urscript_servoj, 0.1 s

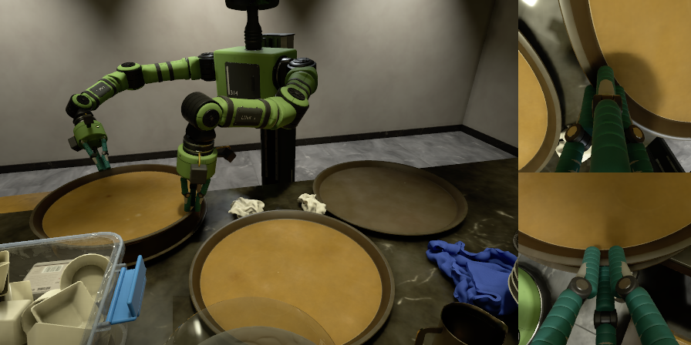R joints 89 40 -99 65 -40 51 -98, 639 -127 931, 25 74 -63, 92 2 40, 10. L joints 81 26 -57 45 73 -97 33, 642 244 932, 8 -20 -98, 31 -93 22, 13. Torso joints 671. Camera 1061 745 1333, -72 -53 -45, -58 82 -3
servoj([1.5481, 0.6980, -1.7277, 1.1363, -0.7021, 0.8831, -1.7061]) # right
rq_move(230) # right
servoj([1.4172, 0.4579, -0.9929, 0.7797, 1.2789, -1.6868, 0.5770]) # left
rq_move(223) # left
set_torso([0.671])

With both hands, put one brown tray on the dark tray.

servoj([1.5497, 0.7039, -1.7214, 1.1424, -0.7007, 0.8872, -1.7157]) # right
rq_move(255) # right
servoj([1.4179, 0.4648, -0.9931, 0.7994, 1.2764, -1.6914, 0.5723]) # left
rq_move(255) # left
